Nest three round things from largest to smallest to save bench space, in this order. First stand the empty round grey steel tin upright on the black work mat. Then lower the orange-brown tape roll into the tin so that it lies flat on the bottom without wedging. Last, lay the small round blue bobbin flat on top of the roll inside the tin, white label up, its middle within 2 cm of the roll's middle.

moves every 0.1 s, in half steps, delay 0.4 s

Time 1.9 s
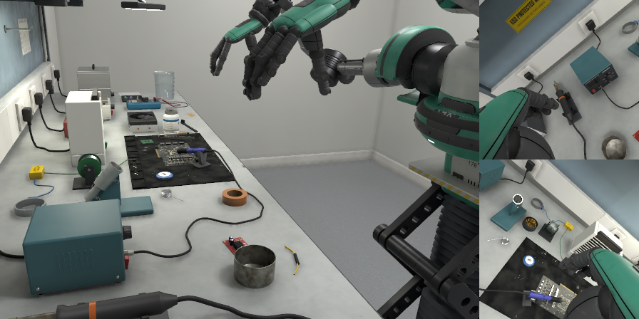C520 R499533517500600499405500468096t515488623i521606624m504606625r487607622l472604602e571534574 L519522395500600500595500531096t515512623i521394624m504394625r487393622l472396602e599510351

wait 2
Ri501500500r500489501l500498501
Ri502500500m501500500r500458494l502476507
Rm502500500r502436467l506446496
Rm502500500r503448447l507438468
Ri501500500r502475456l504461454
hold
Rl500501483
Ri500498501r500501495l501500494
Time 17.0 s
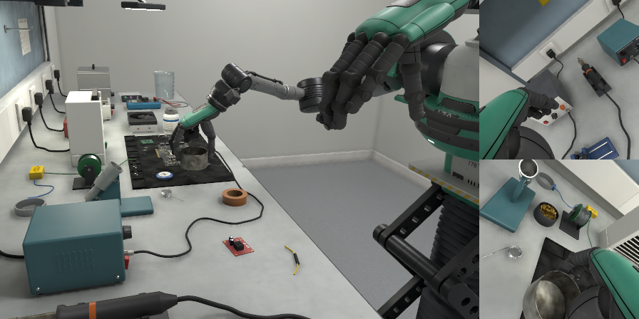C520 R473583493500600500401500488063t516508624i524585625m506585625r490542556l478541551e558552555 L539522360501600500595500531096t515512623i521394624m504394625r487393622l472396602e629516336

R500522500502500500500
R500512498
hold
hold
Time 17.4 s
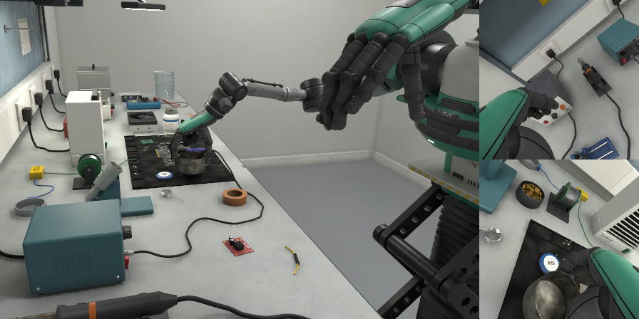C520 R471591501500600500400500494063t516508624i524585625m506585625r490542556l478541551e561553557 L539522360501600500595500531096t515512623i521394624m504394625r487393622l472396602e629516336

hold
R500502500
R500504500
hold
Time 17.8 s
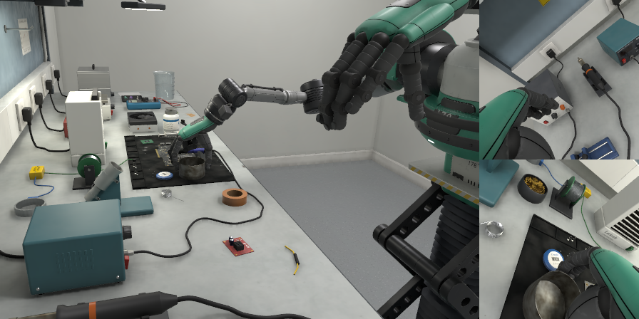C520 R471594501500600501400500494063t516508624i524585625m506585625r490542556l478541551e561554557 L539522360501600500595500531096t515512623i521394624m504394625r487393622l472396602e629516336

hold
hold
R500504500
R500506500
hold
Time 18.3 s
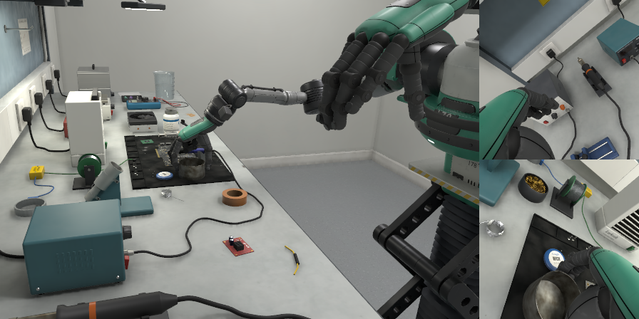C520 R471595501500600501400500494063t516508624i524585625m506585625r490542556l478541551e561555557 L539522360501600500595500531096t515512623i521394624m504394625r487393622l472396602e629516336

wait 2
Rt500510500i499495500m500495500
R502502500t500501500i500500501m500500501
Rt500499500i500501500m500501500
R500500500t500498500i500501500m500501500
R500496500t500498500i500502499m500502499
R500490500t500497500i500503500m500503500
R502472500t500492500i500508500m500508500r500500503l500500502
R504454498t500489500i500511500m500511500r500499504l500499503
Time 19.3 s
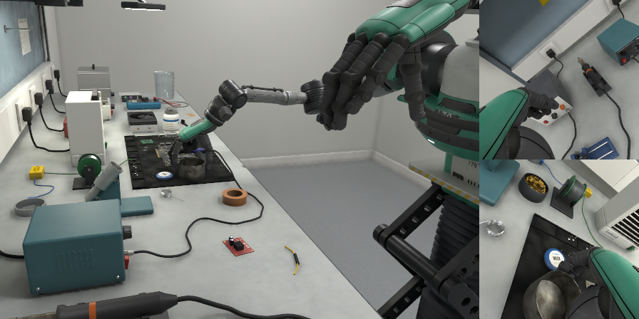C520 R471595501500600501400500494066t515506624i524587626m506587626r490542556l478541551e561555557 L539522360501600500595499531096t515512623i521394624m504394625r487393622l472396602e629516336

R513444489t500492500r500497504l501498506
R528448479500498500500r500499505
R550466460500496500500i500501500l500500503
R569484444500496500500r500500504l500500502
